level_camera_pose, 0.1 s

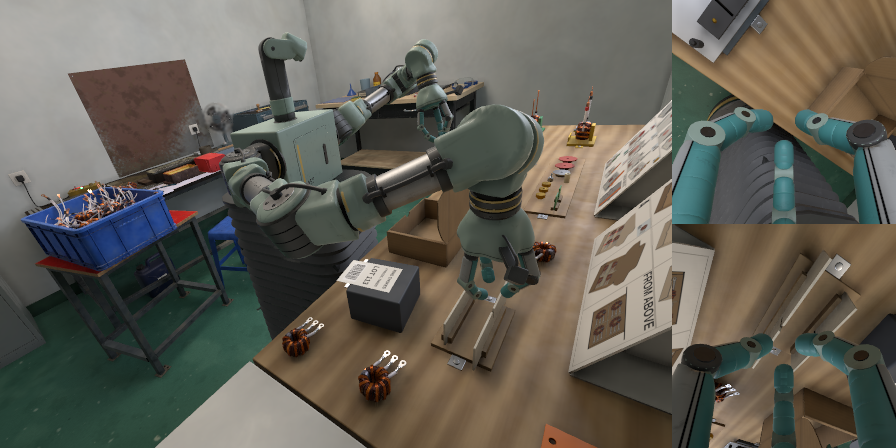R 191 348 395, 10 99 13, -79 0 62, 24, tips 0 -20 147, 17 10 146, -17 10 146. L 284 260 1001, 13 94 -30, 54 -32 -78, 24, tips 0 20 147, 17 -10 147, -18 -10 147. Base. Camera 472, -7 46 89, 99 16 0
R548587349510599513421500562024t500500500i500500500m500500500 L571565500513594470554468422024t500500500i500500500m500500500 B500500500

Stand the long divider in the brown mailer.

R546597348511598514422500563024i501500500m499500500 Lm500501500
